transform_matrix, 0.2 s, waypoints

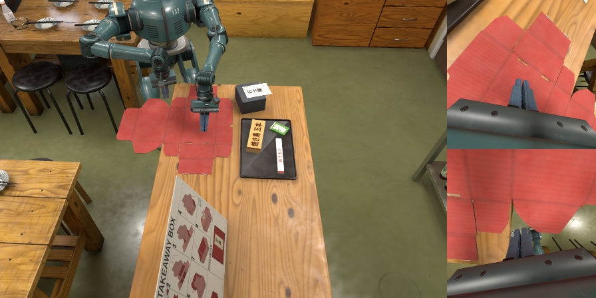R 466 -83 875, -1 -1 -100, 0 -100 1, 3. L 733 28 883, 50 -22 -84, -1 -97 25, 3. Base. Camera 1709 -183 1940, -61 19 -77, 30 96 0
right matrix: 1.000 0.002 -0.006 0.466 0.002 -1.000 -0.007 -0.083 -0.006 0.007 -1.000 0.875; gripper: 0.003
left matrix: 0.867 -0.005 0.499 0.733 0.118 -0.969 -0.216 0.028 0.484 0.247 -0.839 0.883; gripper: 0.003
base: 0.000 0.000 0.000

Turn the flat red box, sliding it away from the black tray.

right matrix: 1.000 0.002 -0.006 0.466 0.002 -1.000 -0.007 -0.083 -0.006 0.007 -1.000 0.858; gripper: 0.007
left matrix: 0.866 -0.005 0.499 0.733 0.118 -0.969 -0.216 0.028 0.485 0.246 -0.839 0.865; gripper: 0.007
